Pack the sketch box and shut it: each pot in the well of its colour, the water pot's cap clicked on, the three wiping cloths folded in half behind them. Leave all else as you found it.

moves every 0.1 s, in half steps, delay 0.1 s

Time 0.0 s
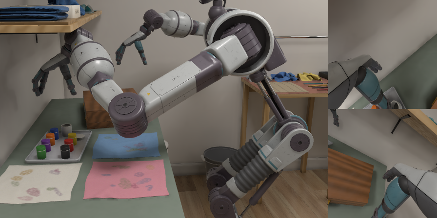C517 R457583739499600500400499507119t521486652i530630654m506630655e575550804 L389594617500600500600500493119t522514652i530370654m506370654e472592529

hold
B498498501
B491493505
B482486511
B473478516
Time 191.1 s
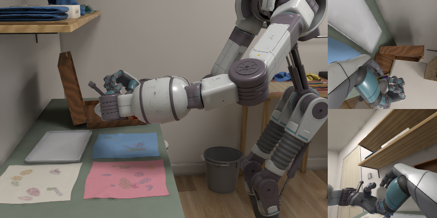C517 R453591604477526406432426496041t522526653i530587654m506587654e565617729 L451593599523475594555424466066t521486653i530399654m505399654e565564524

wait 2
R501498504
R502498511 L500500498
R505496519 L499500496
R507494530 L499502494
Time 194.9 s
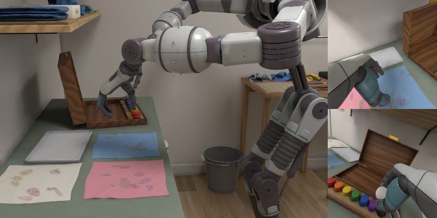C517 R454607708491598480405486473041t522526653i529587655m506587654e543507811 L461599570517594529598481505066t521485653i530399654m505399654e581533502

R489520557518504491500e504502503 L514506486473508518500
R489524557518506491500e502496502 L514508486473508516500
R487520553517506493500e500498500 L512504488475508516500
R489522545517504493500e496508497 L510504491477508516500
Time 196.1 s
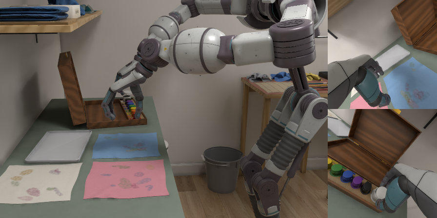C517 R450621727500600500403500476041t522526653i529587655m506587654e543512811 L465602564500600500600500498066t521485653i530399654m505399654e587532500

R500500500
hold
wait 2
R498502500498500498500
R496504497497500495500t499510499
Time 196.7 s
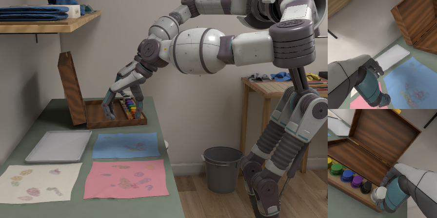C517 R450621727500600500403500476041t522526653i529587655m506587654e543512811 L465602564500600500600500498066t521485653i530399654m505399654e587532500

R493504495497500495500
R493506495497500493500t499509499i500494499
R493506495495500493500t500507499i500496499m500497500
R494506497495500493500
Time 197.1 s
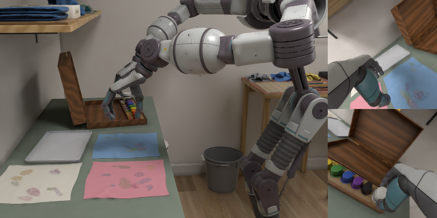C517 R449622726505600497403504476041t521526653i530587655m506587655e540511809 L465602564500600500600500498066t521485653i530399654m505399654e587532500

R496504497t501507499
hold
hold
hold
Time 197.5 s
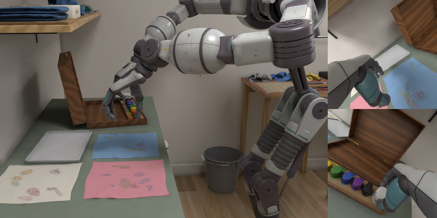C517 R449623725506600496403505476041t521526653i530587654m506587655e540511808 L465602564500600500600500498066t521485653i530399654m505399654e587532500

Rt501509498i500494499
R500502500t501514497i500491498m500495498
R500504500
R500504498t501514497m500494498
R500504498
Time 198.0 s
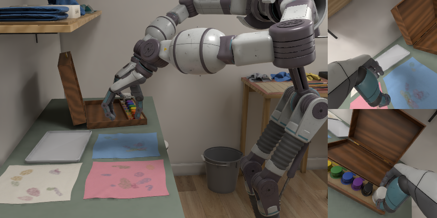C517 R449623725506600496403505476040t522527653i530587654m506587655e539511808 L465602564500600500600500498066t521485653i530399654m505399654e587532500

R500506500
R500506500
R500506500
R500504500
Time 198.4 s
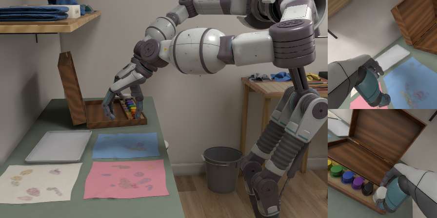C517 R449624725506600496403505476040t522527653i530587654m506587655e539512808 L465602564500600500600500498066t521485653i530399654m505399654e587532500

R500506500
R500506500
R500506500
R500506500
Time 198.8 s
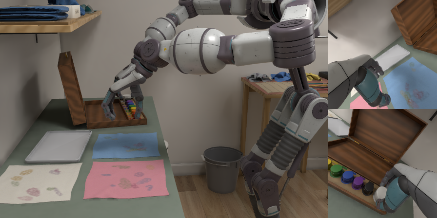C517 R449626725506600496403505476040t522527653i530587654m506587655e539513808 L465602564500600500600500498066t521485653i530399654m505399654e587532500

R500506500
R502508500t501515498i500491499
Rt501517497i499490498m500494499
R502508500t501519496i499488497m500493498
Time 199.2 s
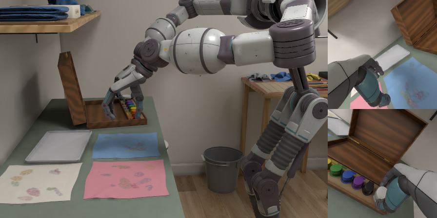C517 R449626725506600496403505476039t522527653i530586655m506586655e539513808 L465602564500600500600500498066t521485653i530399654m505399654e587532500

R500502500t501520496
hold
hold
hold
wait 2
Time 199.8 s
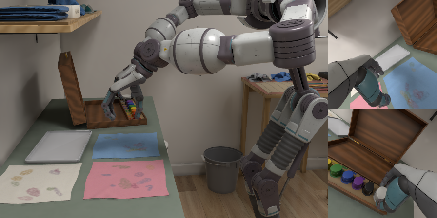C517 R449626725506600496403505476039t522527653i530586654m505586654e539513808 L465602564500600500600500498066t521485653i530399654m505399654e587532500

Rt502525494i500485497m501491498
Rt502527493i500484496
R502504500
R502506500
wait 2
R500508500
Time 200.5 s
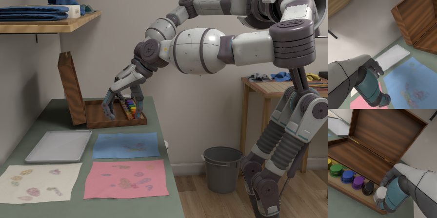C517 R449626725506600496403505476038t522527653i530585654m506586655e539513808 L465602564500600500600500498066t521485653i530399654m505399654e587532500

hold
R502510500
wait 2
R500512502
hold
R502512502
R502514500
hold
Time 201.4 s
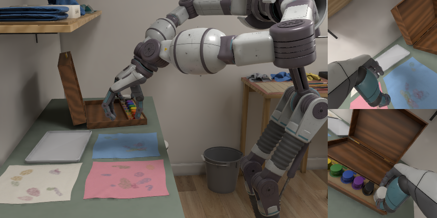C517 R449626725506600496403504476038t522527653i530585654m506586655e539514808 L465602564500600500600500498066t521485653i530399654m505399654e587532500

R502514502
R502516502
hold
hold
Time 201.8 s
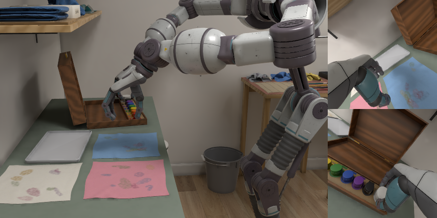C517 R449626725506600496403504476038t522527653i530585654m506586655e539514808 L466602564500600500600500498066t521485653i530399654m505399654e587532500

hold
hold
R502518502
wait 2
R500518502
R500520502
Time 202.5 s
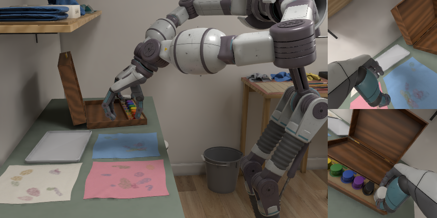C517 R449627725505600496403504476038t522527653i530585654m506586654e539514808 L466602564500600500600500498066t521485653i530399654m505399654e587532500

R502520502
R502520502
R502522502
hold
R502522502
R502524502
hold
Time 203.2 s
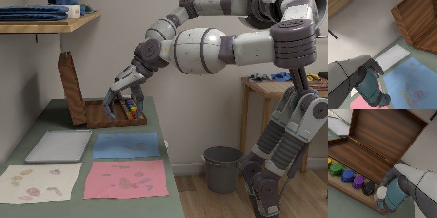C517 R449627725505600496403504476037t523527653i530584654m506586654e539514807 L466602564500600500600500498066t521485653i530399654m505399654e587532500

hold
R500512502t500522494m500491497
hold
hold
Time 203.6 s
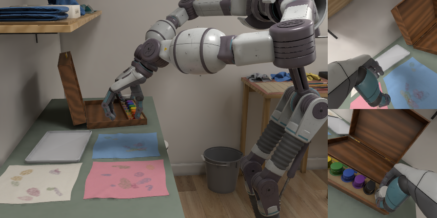C517 R449629725505600496403504476031t524531652i530580653m505585654e539515807 L465602564500600500600500498066t521485653i530399654m505399654e587532500

R499512504
hold
hold
R499508504t499512497i500495498m500496499
R499506504t500501500i500499500m500499500
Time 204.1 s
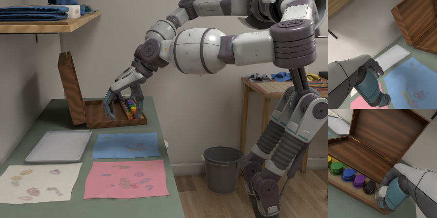C517 R449629725505600496403504475031t524531652i530580653m505585653e539515807 L465602564500600500600500498066t521485653i530399654m505399654e587532500

Rt500499500i500501500m500501500
hold
R500506502t500501500i500501500m500502500
Rt499500500i500502500
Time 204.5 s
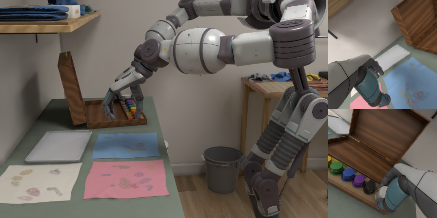C517 R449629725506600496403504476035t524528653i530581653m505585653e539515807 L465602564500600500600500498066t521485653i530399654m505399654e587532500

Rt499497500i500505501m500506501
R500502502t498492500i500513501m500511502
R500500500502502500500t497490500m500514502
R500496500503502505500t497489500m500515502
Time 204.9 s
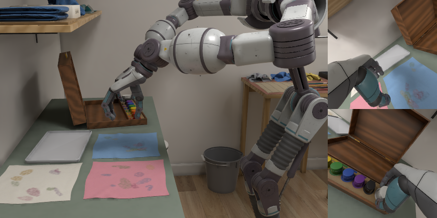C517 R449628725505600496403504476045t523525652i530590654m506590653e539515808 L465602564500600500600500498066t521485653i530399654m505399654e587532500

R500494500505500507500t497492501i499506501m500513502
R498492500505500505500t499500501m500510502
R498494500506500503500t500503500i500501500
R500496500m500500501
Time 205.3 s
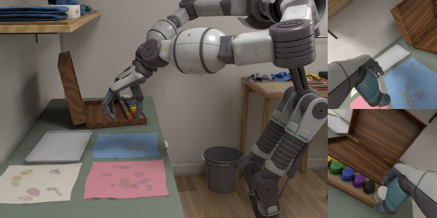C517 R448627725502600500403501477060t521519653i529596655m506603655e539515808 L465602564500600500600500498066t521485653i530399654m505399654e587532500

R502498500500500502500m500494500
Rm500493499
R500500500500500500500
hold
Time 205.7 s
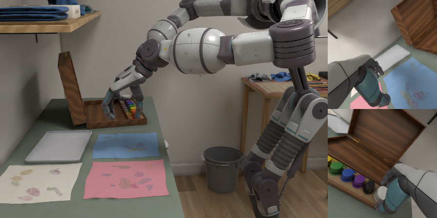C517 R449626725501600500403501477055t521521653i530595654m506596655e540516808 L465602564500600500600500498066t521485653i530399654m505399654e587532500

Rm500499500
hold
R498502500
R496502499i500499500m500499500
Rt500504500i500496500m500495500
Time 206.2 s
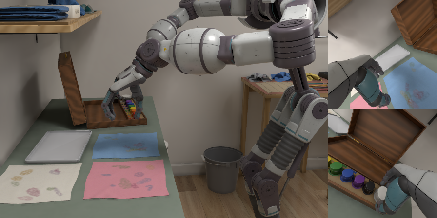C517 R448627725501600500403501477054t521521653i530595654m506595654e539516808 L465602564500600500600500498066t521485653i530399654m505399654e587532500

hold
Ri500496500m500495500
R500500500t500503500i500496500m500495500
Rt500503500i500496500m500495500
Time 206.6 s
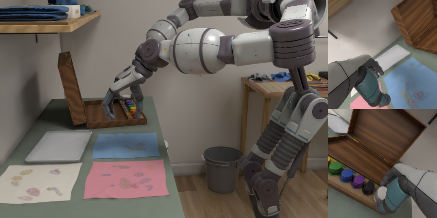C517 R448627725501600500403501477046t521524653i530591654m506590654e539516808 L465602564500600500600500498066t521485653i530399654m505399654e587532500

Rt500503500i500496500m500495500
Rt500498500i500496500m500500499
Ri500496500
Rt500499500i500496500m500501500
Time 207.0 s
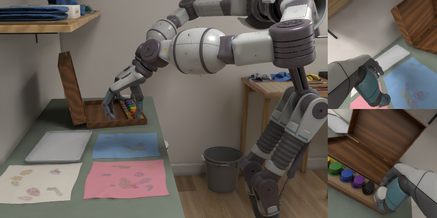C517 R448627725501600500403501477043t521524653i530586654m506588654e539516808 L465602564500600500600500498066t521485653i530399654m505399654e587532500

Rt500505500i500501500m500498500
Rt501509499i500499499m500497500
Rt501512499i500497499m500496499
Rt501509499i500495499
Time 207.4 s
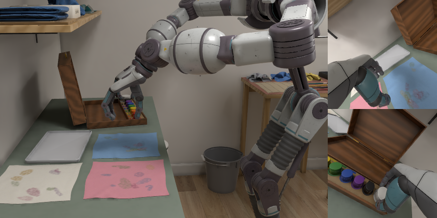C517 R448627725501600500403501477041t522526653i530586654m505587654e539516808 L465602564500600500600500498066t521485653i530399654m505399654e587532500

Rt500509499i500494499m500495499
R500498500
R500496500
R500496500
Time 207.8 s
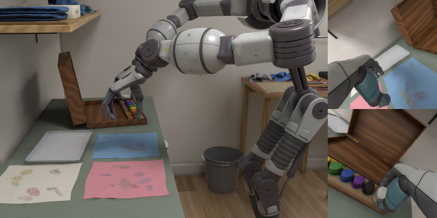C517 R448626725501600500403501477040t522526653i530585654m505587655e539515808 L465602564500600500600500498066t521485653i530399654m505399654e587532500

R500496500
R500496500
R500494500
hold
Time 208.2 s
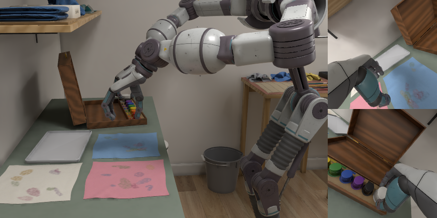C517 R448625725501600500403501477040t522526653i530585654m505587655e540515808 L465602564500600500600500498066t521485653i530399654m505399654e587532500

hold
hold
R500496500
R500492500
R500490500e500492500
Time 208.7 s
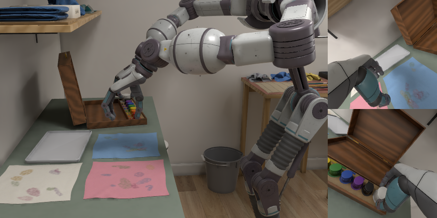C517 R448624725501600500403501477040t522526653i530585654m505587655e540515808 L465602564500600500600500498066t521485653i530399654m505399654e587532500

R500492500e498490500
hold
R500498500
hold
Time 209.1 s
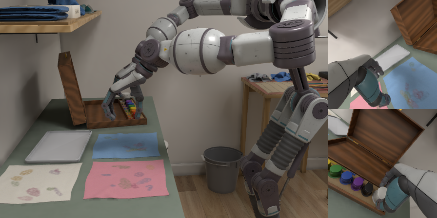C517 R448623725501600500403501477040t522526653i530585654m505587655e540513808 L465603564500600500600500498066t521485653i530399654m505399654e587532500

hold
hold
R500502500
R500504500
R500506500
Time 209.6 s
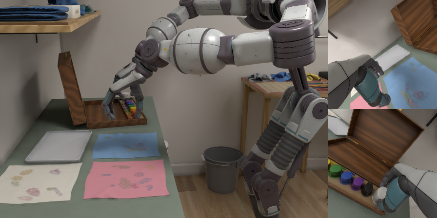C517 R448623725501600500403501477040t522526653i530585654m505587655e540514808 L465602564500600500600500498066t521485653i530399654m505399654e587532500

R500508500
R500510500
R500512500
R500512500
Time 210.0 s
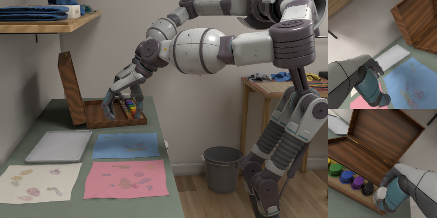C517 R448625725501600500403501477040t522526653i530585654m505587655e539515808 L465602564500600500600500498066t521485653i530399654m505399654e587532500

R500510500
R502510500
R502508500
R500500500
